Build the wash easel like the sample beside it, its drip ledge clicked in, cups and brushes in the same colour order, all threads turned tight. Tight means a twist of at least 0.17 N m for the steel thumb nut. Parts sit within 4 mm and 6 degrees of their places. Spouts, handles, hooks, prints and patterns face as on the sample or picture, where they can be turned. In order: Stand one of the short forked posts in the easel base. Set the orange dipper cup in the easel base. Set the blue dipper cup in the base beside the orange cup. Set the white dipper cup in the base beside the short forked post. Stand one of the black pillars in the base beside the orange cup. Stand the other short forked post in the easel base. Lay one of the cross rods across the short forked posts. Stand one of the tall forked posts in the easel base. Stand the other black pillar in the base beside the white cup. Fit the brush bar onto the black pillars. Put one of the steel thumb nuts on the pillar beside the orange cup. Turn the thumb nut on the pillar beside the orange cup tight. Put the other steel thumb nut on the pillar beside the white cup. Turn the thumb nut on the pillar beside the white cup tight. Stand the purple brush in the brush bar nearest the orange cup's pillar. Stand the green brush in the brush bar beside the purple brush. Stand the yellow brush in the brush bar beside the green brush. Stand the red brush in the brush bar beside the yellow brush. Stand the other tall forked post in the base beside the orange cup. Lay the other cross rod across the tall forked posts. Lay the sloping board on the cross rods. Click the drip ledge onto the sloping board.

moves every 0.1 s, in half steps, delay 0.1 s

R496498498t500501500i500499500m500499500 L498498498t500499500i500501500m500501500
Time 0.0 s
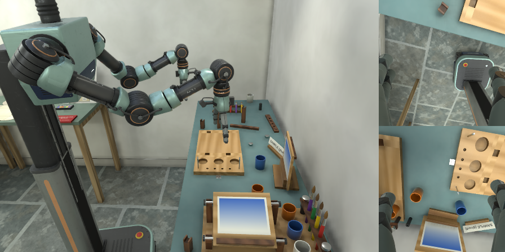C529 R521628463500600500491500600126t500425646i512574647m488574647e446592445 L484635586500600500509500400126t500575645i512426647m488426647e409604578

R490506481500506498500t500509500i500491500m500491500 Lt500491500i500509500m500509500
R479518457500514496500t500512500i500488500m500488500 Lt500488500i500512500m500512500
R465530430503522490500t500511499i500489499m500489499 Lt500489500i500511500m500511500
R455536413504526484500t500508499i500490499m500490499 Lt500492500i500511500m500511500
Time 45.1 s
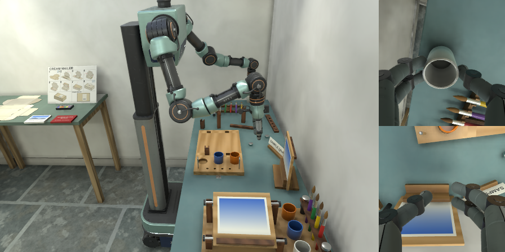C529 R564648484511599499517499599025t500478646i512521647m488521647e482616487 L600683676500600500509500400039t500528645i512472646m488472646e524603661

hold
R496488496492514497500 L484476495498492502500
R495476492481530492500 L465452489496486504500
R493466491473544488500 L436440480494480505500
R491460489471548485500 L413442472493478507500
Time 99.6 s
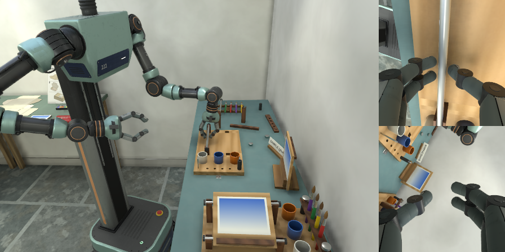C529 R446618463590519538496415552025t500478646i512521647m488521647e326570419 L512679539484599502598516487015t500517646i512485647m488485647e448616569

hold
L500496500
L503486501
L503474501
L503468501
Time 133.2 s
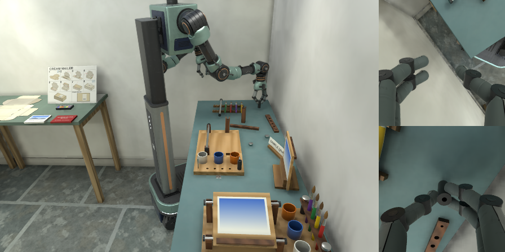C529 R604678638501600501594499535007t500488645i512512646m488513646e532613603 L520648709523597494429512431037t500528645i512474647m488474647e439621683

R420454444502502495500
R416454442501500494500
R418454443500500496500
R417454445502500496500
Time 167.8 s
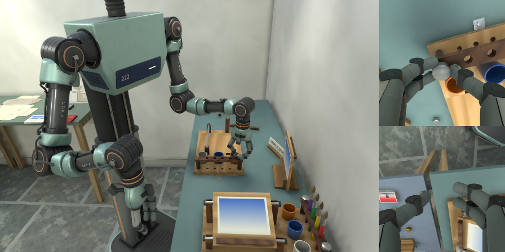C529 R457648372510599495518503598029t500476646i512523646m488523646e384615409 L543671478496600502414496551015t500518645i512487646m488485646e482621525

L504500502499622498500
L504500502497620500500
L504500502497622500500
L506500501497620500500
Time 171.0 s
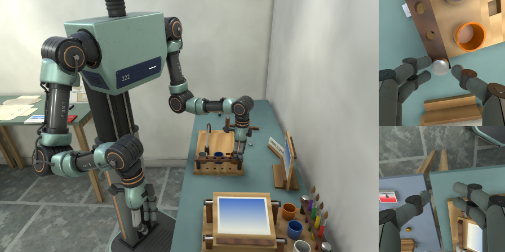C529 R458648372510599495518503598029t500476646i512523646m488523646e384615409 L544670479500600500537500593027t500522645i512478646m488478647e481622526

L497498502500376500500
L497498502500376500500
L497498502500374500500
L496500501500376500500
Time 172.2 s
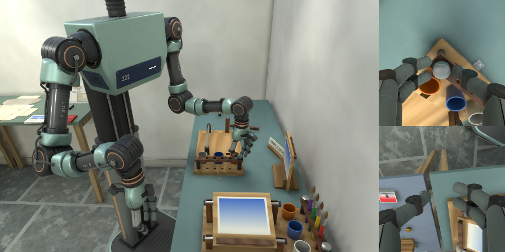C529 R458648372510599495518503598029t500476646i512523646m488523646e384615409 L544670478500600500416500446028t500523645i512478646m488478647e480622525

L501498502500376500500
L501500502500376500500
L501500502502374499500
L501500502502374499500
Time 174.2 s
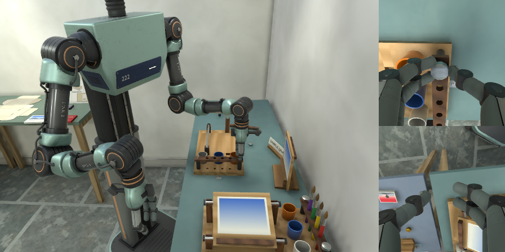C529 R457648372510599495518503598029t500476646i512523646m488523646e384615409 L544671478500600500476500403015t500516644i512484645m488483646e480622525

L501498504500622500500t500486494
L501498504500620500500t500487495i500509497
L501498504500618500500t500488495i500508497m500510496
L502498503500620500500t500489496i500507498m500508497
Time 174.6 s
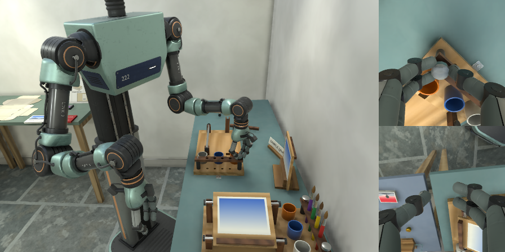C529 R457648372510599495518503598029t500476646i512523646m488523646e384615409 L543671478500600500417500445015t500516644i512485646m488484646e480622525

L503498505498618501500t500491497i500506498m500507498
L503496505500622500500i500505498
L503498505499620498500t500492497i500504498m500505498
L504498502499620498500t500492497i500504499m500504498
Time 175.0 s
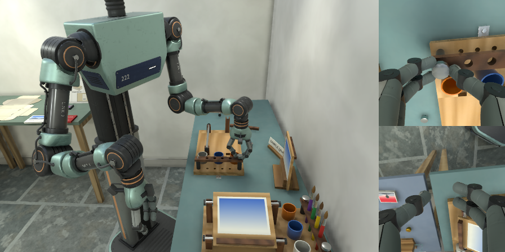C529 R457648372510599495518503598029t500476646i512523646m488523646e384615409 L543671478499600500403499525016t500517645i512485646m488484646e480622526

L505498504500620500500t500494498i500503499m500503499
L504498502500620500500t500493497
L504498502498622501500t500492497m500504499
L506498501497620500500
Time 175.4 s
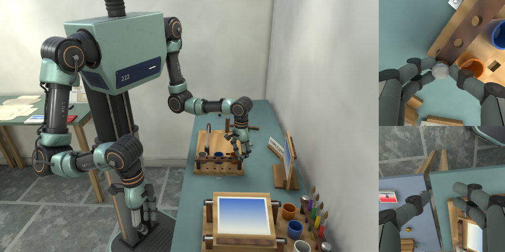C529 R457648372510599495518503598029t500476646i512523646m488523646e384615409 L543671479500600501464499593017t500517644i512484646m488484646e480622526

L506498501499622498500t500492497i500505498m500505498
L504498499499618498500i500506498
L504498499500620500500t500491497i500508498m500506498
L504498499500618500500t500490497m500507498
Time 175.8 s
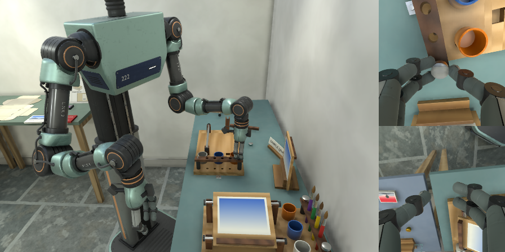C529 R457648372510599495518503598029t500476646i512523646m488523646e384615409 L544671479500600500537500593016t500517644i512483646m488484646e481622526

L503498498497620500500
L503498498497620500500t500492497
L500498497500620500500t500495498i500506498m500505498
L500498497500620500500t500497499i500505499
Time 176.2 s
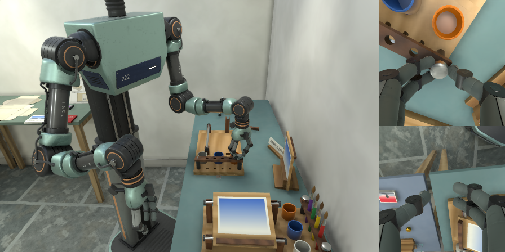C529 R458648372510599495518503598029t500476646i512523646m488523646e384615409 L544671479500600500597500525016t500515644i512482646m488483647e481622526

L500498497500620500500t500498500i500504499m500504499
L500498500497588500500
L500498500499542498500t500498499
L501500502500510500500t500499499i500503499m500503499
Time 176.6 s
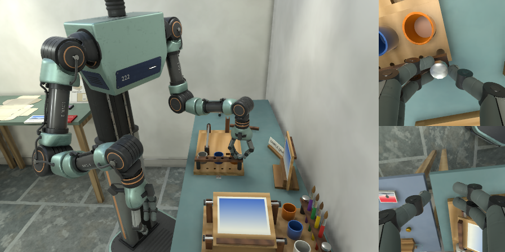C529 R457648372510599495518503598029t500476646i512523646m488523646e384615409 L544671478500600500590500457017t500516645i512482647m488482647e481622525

hold
hold
L500498503500498500500i500504499
L500498503500492500500t500499500i500502500m500502500
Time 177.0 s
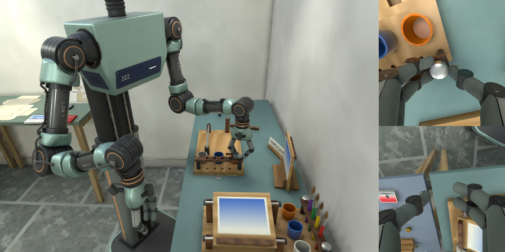C529 R457648372510599495518503598029t500476646i512523646m488523646e384615409 L544671478500600500590500455018t500516644i512482647m488482647e481622525

L500498503500478500500t500501500i500499500m500499500
L500498503500460500500t500502500i500498500m500498500
L500500503499428498500t500503500i500497500m500497500
L500500503499400498500i500497500
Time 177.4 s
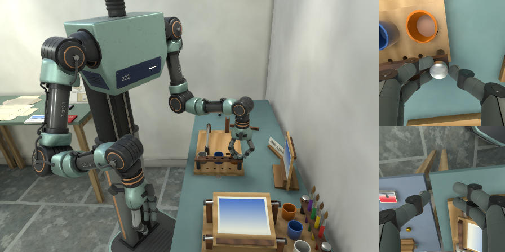C529 R458648372510599495518503598029t500476646i512523646m488523646e384615409 L544670478500600501595500469020t500518644i512481647m488480647e481622525

L500498503500384500500
L498498504500382500500t500501500m500499499
L497498502500378500500t500502501
L497500502500378500500
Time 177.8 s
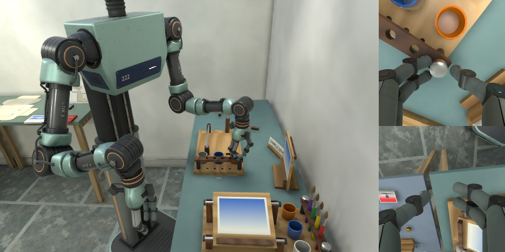C529 R458648372510599495518503598029t500476646i512523646m488523646e384615409 L544671479500600500585499552025t500520645i512478647m488478647e481622526

L497498502500382500500
L498498504500380500500t500501500
L497498502500380500500t500501500
L498498501500380500500
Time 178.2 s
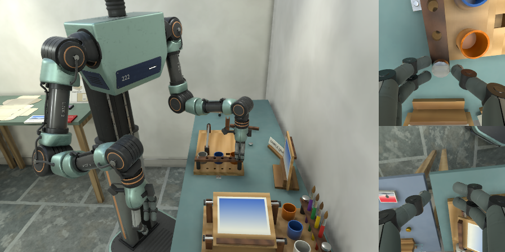C529 R457648372510599495518503598029t500476646i512523646m488523646e384615409 L544671479500600501518499598027t500522645i512478647m488478647e481622526

L498498501500380500500
L498498501500380500500
L497500502499378498500m500501500
L497500500499380498500i500501500
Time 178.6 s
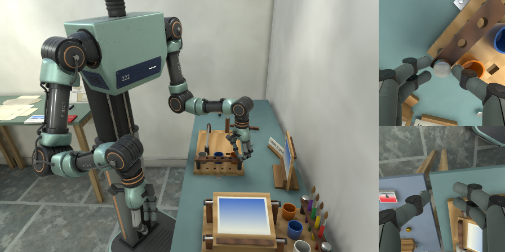C529 R457648372510599495518503598029t500476646i512523646m488523646e384615409 L544671479500600500439499579027t500522645i512478647m488478647e481622526

L497498500500380500500
L499496498500380500500
L500498500500380500500
L500500500500380500500
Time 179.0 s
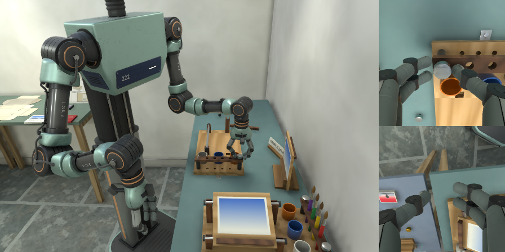C529 R457648372510599495518503598029t500476646i512523646m488523646e384615409 L544671478500600500401500517027t500522645i512479647m488479646e480622525

L498500501500382500500
L498498501500382500500
L500498500500380500500
L501498502500382500500
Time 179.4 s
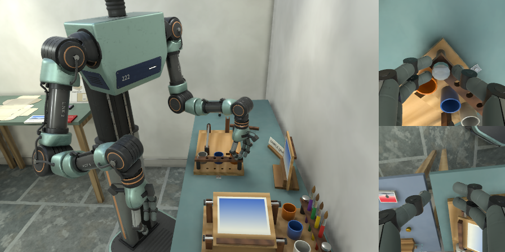C529 R458648372510599495518503598029t500476646i512523646m488523646e384615409 L544671478500600500422500437027t500522645i512479647m488479646e480622525

L501498502500380500500
L501498502500380500500
L501498502502378499500
L501500502502378499500
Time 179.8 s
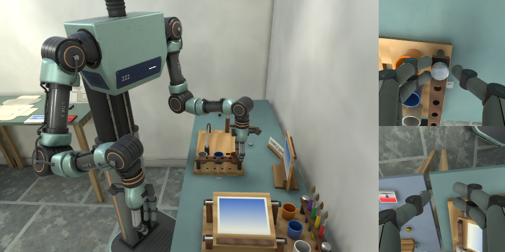C529 R458648372510599495518503598029t500476646i512523646m488523646e384615409 L544671478500600500505500400027t500522645i512479647m488479646e481622525

L500500503500382500500
L500498503500414500500
L500498503500458500500
hold
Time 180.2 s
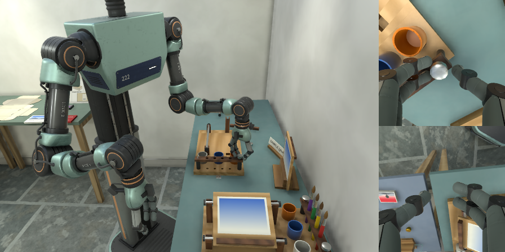C529 R458648372510599495518503598029t500476646i512523646m488523646e384615409 L544671478500600500567500426027t500522645i512479647m488479647e481622525

hold
L500498503500502500500t500499500i500502500m500501500
L500498503500508500500t500497499i500503499m500502499
L498498501500522500500t500486495i500511496m500511497
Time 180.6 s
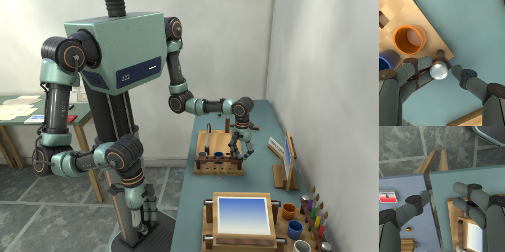C529 R457648372510599495518503598029t500476646i512523646m488523646e384615409 L544671478500600500568500427026t500522645i512480647m488479647e481622525

L498498501500540500500t500475489i500519493m500520493
L498498501499572498500t500471484i500524489m500525489
L498498501499600498500t500479489i500518492m500520492
L498498501500614500500t500483493i500514495m500516494
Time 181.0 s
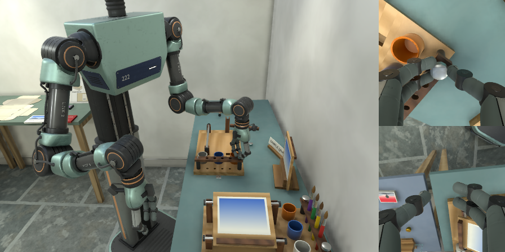C529 R458648372510599495518503598029t500476646i512523646m488523646e384615409 L544671478500600500536500407014t500515643i512485645m488482646e481622525

L498498501500620500500t500485494i500513496m500515495
L500498503500620500500i500512496
L498498504498622501500
L500498503500622500500t500486494i500510496m500513496
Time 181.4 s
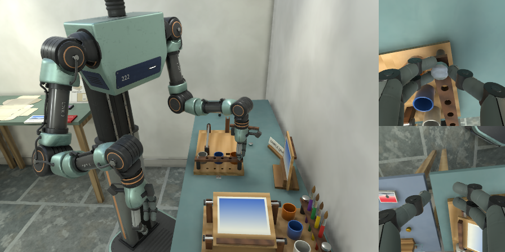C529 R457648372510599495518503598029t500476646i512523646m488523646e384615409 L544671478500600500456500410015t500516644i512485645m488483646e480622525

L501500504500620500500t500487495i500509497m500511496
L501500504500618500500t500489496i500507498m500509497
L502498506500622500500t500490496i500506498m500508497
L502500506500622500500t500491497i500505499m500507498
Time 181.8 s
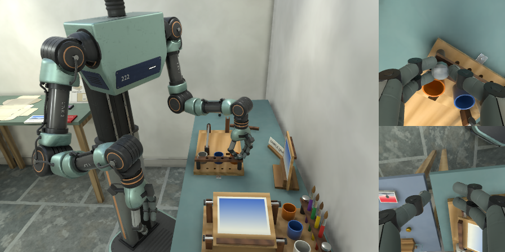C529 R457648372510599495518503598029t500476646i512523646m488523646e384615409 L543671478500600500404500473016t500517644i512485646m488483646e480622525

L503500505497622500500t500492497i500504499m500506498
L503500505497622500500t500492497m500505498
L503500505500620500500t500493497i500503499m500504499
L505500504500620500500
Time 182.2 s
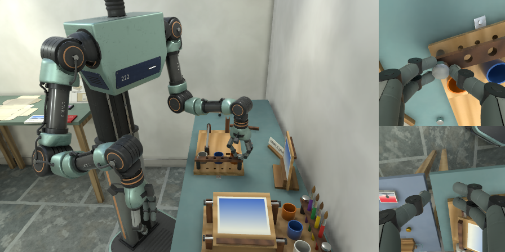C529 R457648372510599495518503598029t500476646i512523646m488523646e384615409 L543671478500600500416500555016t500517645i512485646m488483646e480622526

L505500504500620500500t500492497
L505500504499620498500t500491496i500504498m500505498
L507498503499620498500t500490496i500505498
L506498501499622498500t500490496i500506498m500506498
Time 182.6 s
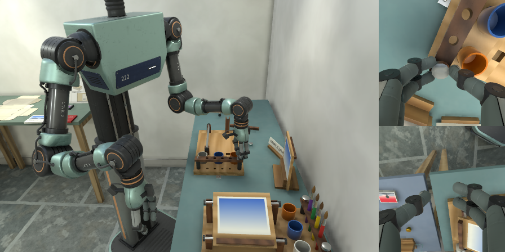C529 R457648372510599495518503598029t500476646i512523646m488523646e384615409 L543671479500600500484500599016t500517644i512484646m488483646e480622526

L507498500500620500500t500488495i500509497m500508497
L506498498500618500500t500486495i500510496m500510497
L506498498498620501500i500511496
L505498497497622500500
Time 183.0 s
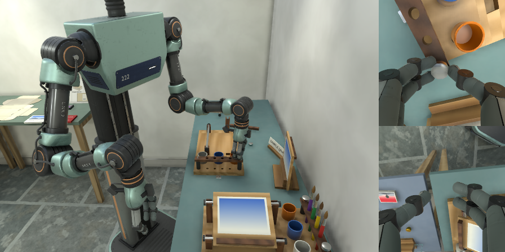C529 R457648372510599495518503598029t500476646i512523646m488523646e384615409 L544671479500600501554499584016t500516644i512484646m488483646e481622526

L503498498497620500500t500488496i500510497
L502498496499620498500t500491496i500508497m500508497
L502498496500622500500t500492497
L500500497500620500500t500494498i500506498m500506498
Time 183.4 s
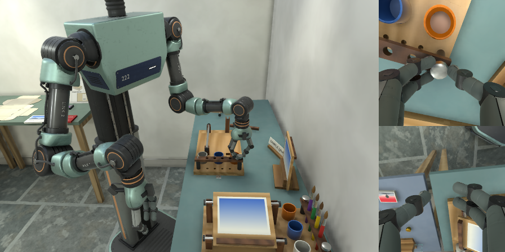C529 R458648372510599495518503598029t500476646i512523646m488523646e384615409 L544671479500600500599500515016t500515644i512483646m488482646e481622526

L500500497498588501500t500495498i500507498
L500498500499540498500m500507498
L500498500
hold
